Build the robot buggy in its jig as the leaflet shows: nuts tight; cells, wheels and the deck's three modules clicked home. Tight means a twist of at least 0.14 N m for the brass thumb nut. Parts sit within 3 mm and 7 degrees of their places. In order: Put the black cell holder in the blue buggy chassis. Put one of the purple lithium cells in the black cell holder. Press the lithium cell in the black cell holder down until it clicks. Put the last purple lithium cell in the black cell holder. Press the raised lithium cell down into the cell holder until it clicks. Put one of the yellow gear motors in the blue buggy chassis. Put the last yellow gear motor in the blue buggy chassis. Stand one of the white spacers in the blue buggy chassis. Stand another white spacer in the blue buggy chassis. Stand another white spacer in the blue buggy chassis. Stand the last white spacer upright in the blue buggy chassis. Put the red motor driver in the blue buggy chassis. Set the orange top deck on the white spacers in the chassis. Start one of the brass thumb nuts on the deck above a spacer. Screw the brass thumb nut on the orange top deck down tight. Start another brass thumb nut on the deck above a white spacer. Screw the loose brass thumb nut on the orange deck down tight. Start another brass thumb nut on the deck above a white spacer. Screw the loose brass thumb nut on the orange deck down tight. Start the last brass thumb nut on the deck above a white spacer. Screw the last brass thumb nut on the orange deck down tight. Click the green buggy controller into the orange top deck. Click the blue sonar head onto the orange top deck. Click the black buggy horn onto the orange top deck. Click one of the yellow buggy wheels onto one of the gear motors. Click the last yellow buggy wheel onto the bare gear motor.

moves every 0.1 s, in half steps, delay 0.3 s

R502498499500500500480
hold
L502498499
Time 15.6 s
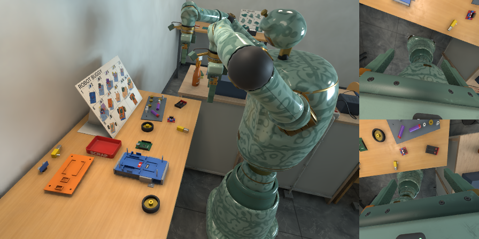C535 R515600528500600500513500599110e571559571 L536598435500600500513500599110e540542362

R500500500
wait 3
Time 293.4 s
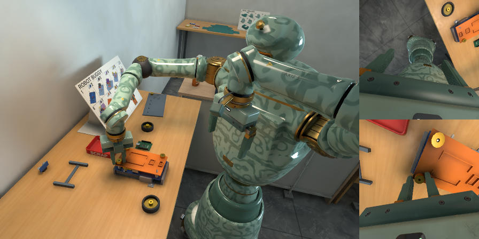C535 R454666404500600500582500557027e468591473 L538598365500600500446500584110e588542311

R502498499500380500500
R500500500500380500500
R500498500500380500500
R501498502500388500500
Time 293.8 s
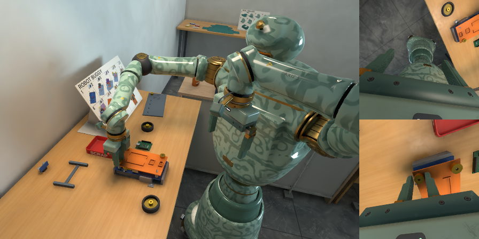C535 R454665405500600500509500600027e468588473 L538598365500600500446500584110e588542311

R500498500500426500500
hold
hold
R503500501500500500500
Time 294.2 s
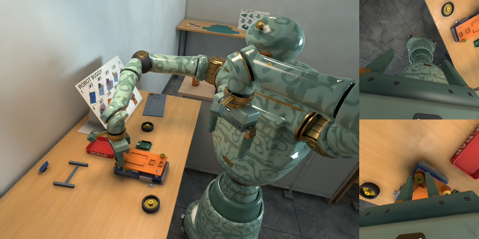C535 R454665405500600500434500575027e468586472 L538598365500600500446500584110e588542311

hold
R501500502500508500486
R500500500500548500500
R500500500500592500500
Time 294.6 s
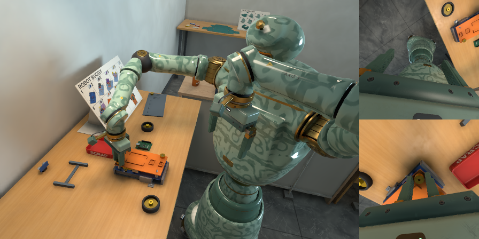C535 R454665405500600500430500571027e468586472 L538598365500600500446500584110e588542311

R501500502500616500500
R501500502500622500500
R501500502500622500492
R501500502500620500500
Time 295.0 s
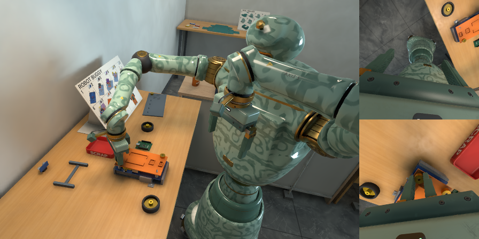C535 R454665405500600500466500594019e468587472 L538598365500600500446500584110e588542311

R501500502500622500500
R501498502500622500500
R500498500500622500500
R500500500500620500500
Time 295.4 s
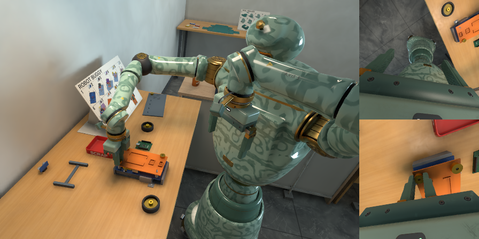C535 R454665405500600500550500586019e468590473 L538598365500600500446500584110e588542311

R500498500500620500500
R500498500500622500500
R500498500500620500500
R500498500498620501500
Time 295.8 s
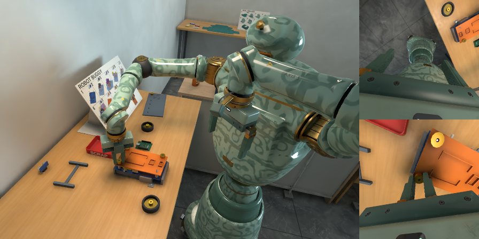C535 R454665405500600500599500517019e469594474 L538598365500600500446500584110e588542311

R500498500498620501500
R501498502500620500500
R501500502500620500500
R500500500500620500500e504528500
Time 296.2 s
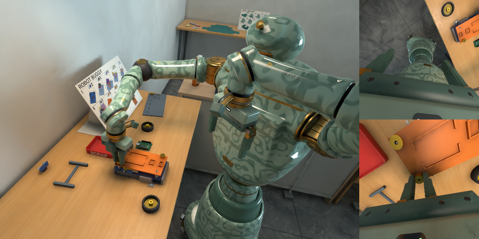C535 R454665405500600500576500435019e469598475 L538598365500600500446500584110e588542311

R500498500500620500500
R500498500500622500500
R500498500500622500500
R500498500500620500500
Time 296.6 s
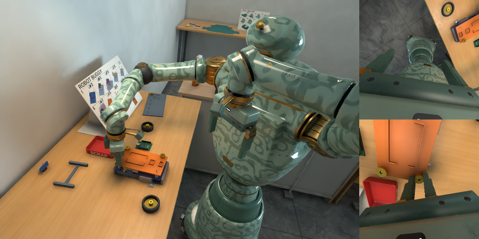C535 R454666405500600500489500401019e470603475 L538598365500600500446500584110e588542311

R500498500501622502500
R500498500501620502500
R500498500498620501500
R500498500498620501500
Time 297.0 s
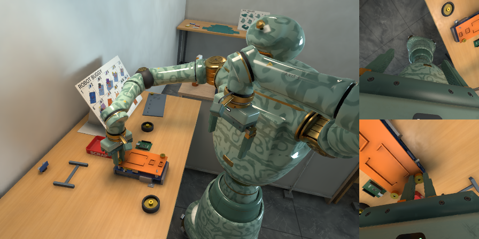C535 R454666405501600500423500436019e471608475 L538598365500600500446500584110e588542311

R500500500500622500500
R498500501500612500500
R499498503499572503500
R499498503499528503500
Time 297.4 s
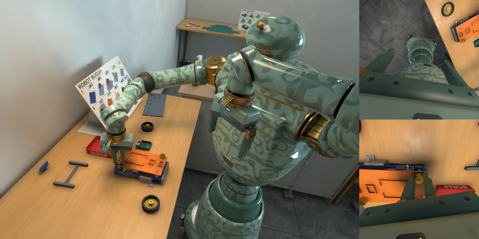C535 R454666404500600500402500518019e472613475 L538598365500600500446500584110e588542311

hold
R500500500500500500500
hold
hold
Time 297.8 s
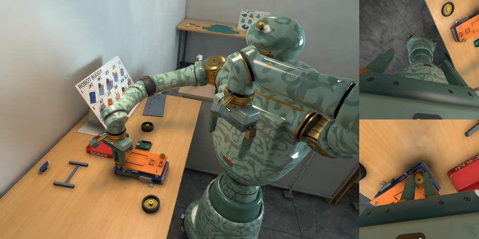C535 R454666405500600500418500557019e473615475 L538598365500600500446500584110e588542311

R498498501500452500510
R500498500500404500508
R501498502500384500500
R503500501500382500500
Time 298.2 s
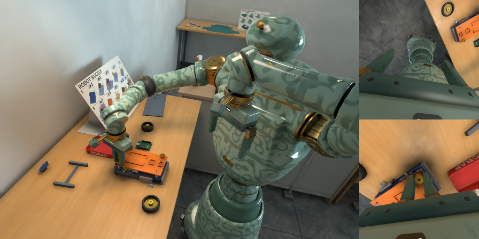C535 R454666404500600500412500548025e473614475 L538598365500600500446500584110e588542311

R501500502500384500500
R500498500500382500500
R500498500500382500500
R502498499500384500500
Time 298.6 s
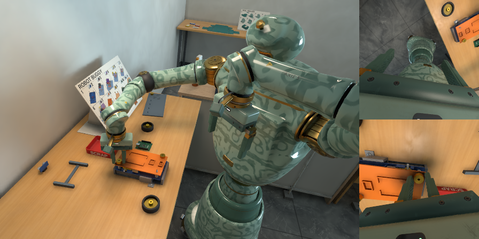C535 R454666405500600500410500457027e471609476 L538598365500600500446500584110e588542311

R503500501500382500500
R503500501500384500500
R500498500500384500500
R500498500500384500500
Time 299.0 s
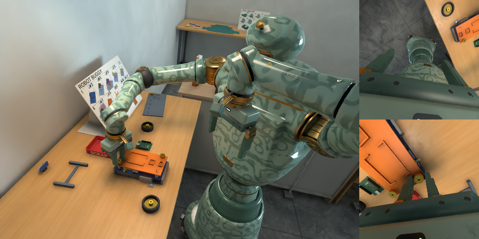C535 R454666405500600500463500407027e470604476 L538598365500600500446500584110e588542311

R500498500500384500500
R501498502500384500500
R501498502500382500500
R502500499500382500500
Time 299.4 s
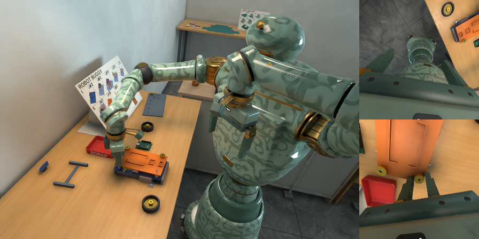C535 R454666405500600500553500415027e469600475 L538598365500600500446500584110e588542311

R502498499500382500500
R500498500500390500500
R500498500500430500500
hold
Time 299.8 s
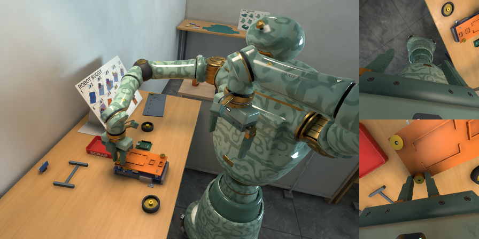C535 R454666405500600500599500483027e469595474 L538598365500600500446500584110e588542311

R503500501500496500500
hold
R501500502500508500486
R500500500500548500500
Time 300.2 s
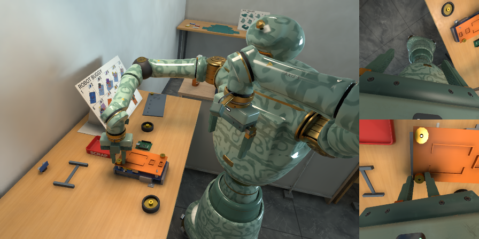C535 R454666405500600500600500505027e469594474 L538598365500600500446500584110e588542311

R500500500500594500500
R500500500498618501500
R500500500498622501491
R500498500500620500500
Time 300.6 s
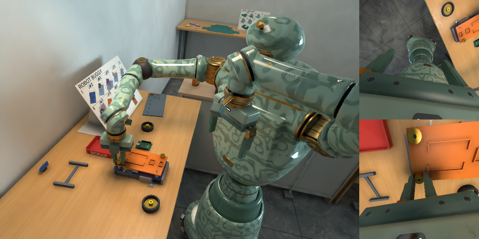C535 R454666405500600501596500472020e469595474 L538598365500600500446500584110e588542311

R500500500500620500500
R500498500498620501500
R500498500498622501500
R500500500500622500500
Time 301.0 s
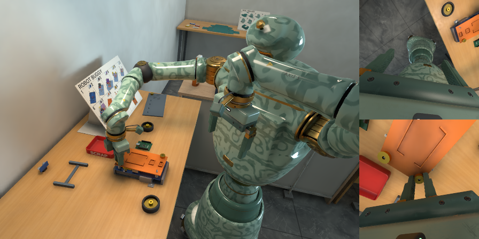C535 R454666405500600500540500408020e469600475 L538598365500600500446500584110e588542311

R500500500500622500500
R500500500498620501500
R500498500498622501500
R500498500498622501500
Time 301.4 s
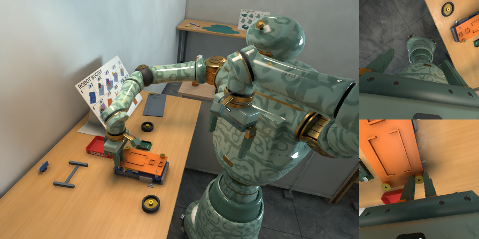C535 R454666404500600500456500410020e470604475 L538598365500600500446500584110e588542311

R500498500500486500500
R500500500500436500500
hold
hold
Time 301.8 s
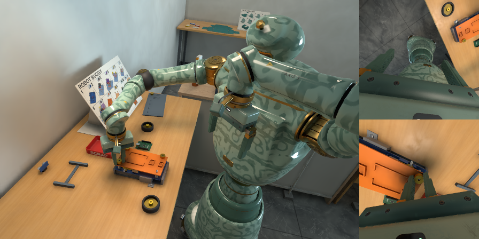C535 R454666404500600500416500445020e471607475 L538598365500600500446500584110e588542311

hold
R503498501500526500500
R503498501500550500500
R500498500500542500500
hold
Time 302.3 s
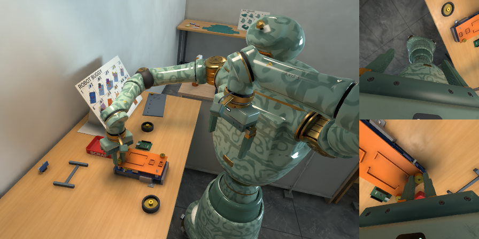C535 R454666404500600500425500434019e471607475 L538598365500600500446500584110e588542311

hold
hold
R501498502500502500510
R501498502500502500508
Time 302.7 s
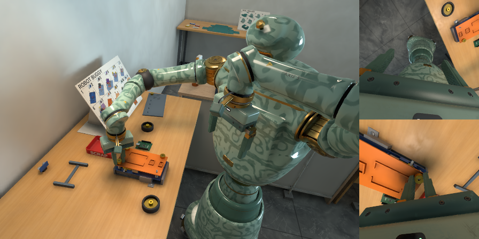C535 R454666404500600500413500452019e471608475 L538598365500600500446500584110e588542311

hold
R502500499
R502496499
R502490499
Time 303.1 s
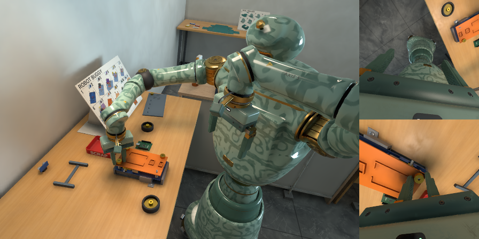C535 R454666405500600500412500452027e471607475 L538598365500600500446500584110e588542311

R502478510
R502464525500496500500
R504460555500490500500
R511470591500482500500
R512480619500476500506
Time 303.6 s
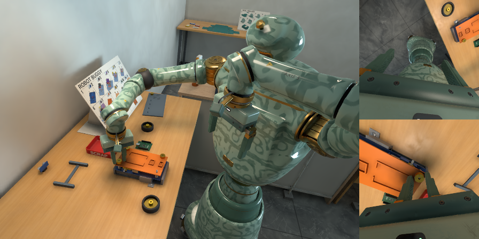C535 R454663406500600500412500452027e470605478 L538598364500600500446500584110e588542311

R513488632500474500500
R515494631500474500500
R515500631502474499500
R515502631502472499500
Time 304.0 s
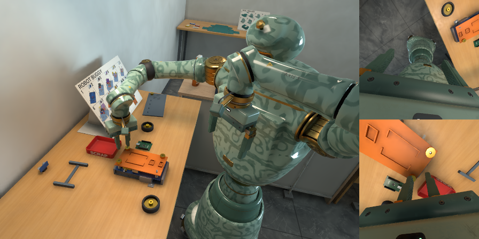C535 R456657425500600500420499441033e475601500 L538598365500600500446500584110e588542311

R513504632502472499500
R513506632502474499500
R513506632502474499500
R514508629502474499500
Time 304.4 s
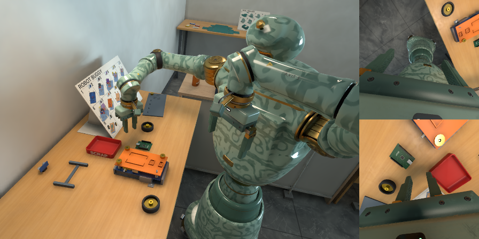C535 R459657452500600500433499426033e488595523 L538598365500600500446500584110e588542311

R515510631502474499500
R513510627500474500500
R513510627500474500500e583464541
R512512630502474499500e574472531
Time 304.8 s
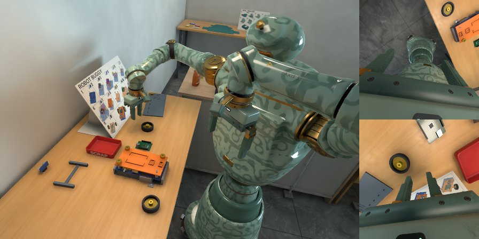C535 R461659480500600500448500415033e506587538 L538598365500600500446500584110e588542311

R512514630502474499500e567474524
R512514630500472500500e559474516
R513516627500472500500e549480512
R513516627502474499500e538488508
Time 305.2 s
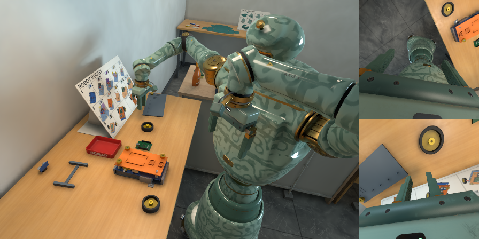C535 R464661506500600500465500406033e522580545 L538598365500600500446500584110e588542311

R513518627502474499500e527496506
R514520629502472499500
R513522627500472500500
R513524623501474502500
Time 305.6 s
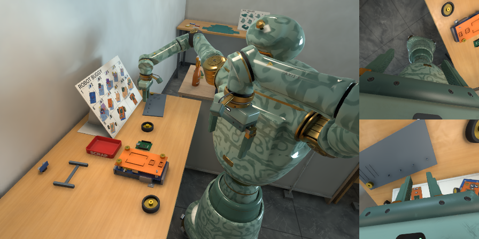C535 R466665533500600500483500401033e530577547 L538598365500600500446500584110e588542311

R511526617501476502500
R509524596502478499500e487526499
R507520567502484499500
R502514536
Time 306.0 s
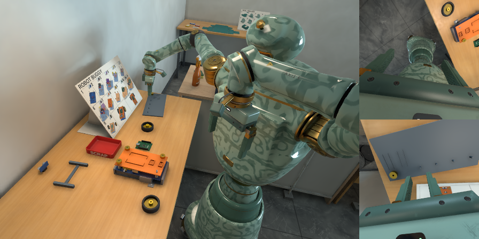C535 R469670560500600499502499400033e531579547 L538598365500600500446500584110e588542311

hold
R499500503500498500500
hold
hold
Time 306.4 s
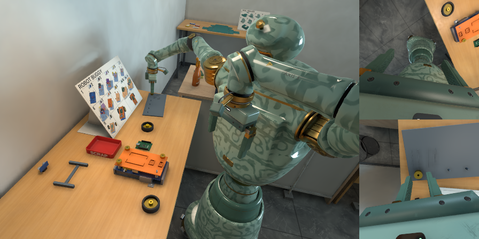C535 R470674572500600500511500401033e528583547 L538598365500600500446500584110e588542311

hold
R501510497
R501522497503500501500
R501526497
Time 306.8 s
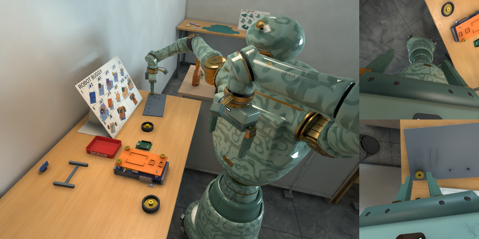C535 R470674572500600500512500401033e528583547 L538598365500600500446500584110e588542311

R500522500
R500512500
hold
hold
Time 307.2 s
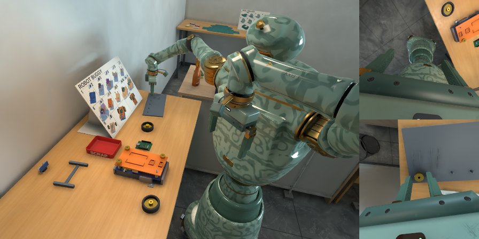C535 R470678572500600501512501401033e527585547 L538598365500600500446500584110e588542311

hold
R500498500500500500466
hold
hold
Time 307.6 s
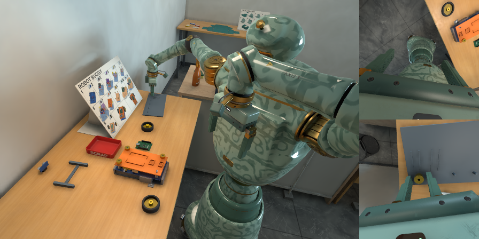C535 R470679572500600501512501401033e526585547 L538598365500600500446500584110e588542311

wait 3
R500492500
R501482497498498501500
R504464483500488500500
R506448463500474500500
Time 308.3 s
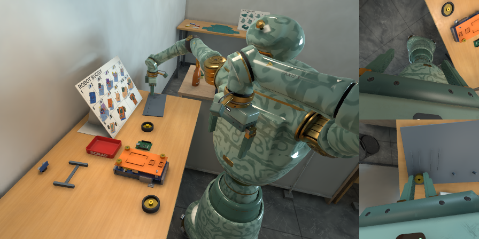C535 R470679572500600501512501401020e526585547 L538598365500600500446500584110e588542311

R511444424500450500500e539462505
R514450390499428498500e540462502
R515460372499418498500e532464499
R515468367497416499500e518470497
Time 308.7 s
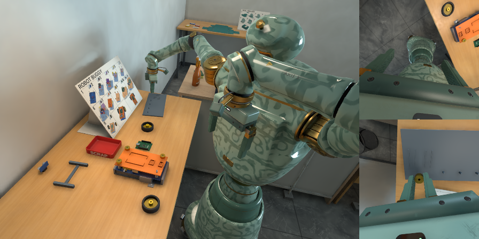C535 R471670564500600501531501405020e533578548 L538598365500600500446500584110e588542311

R516476365497416499500e505476496
R517480362499416498500e491484495
R517482362499416498500e478490494
R516486360497416499500e465498493
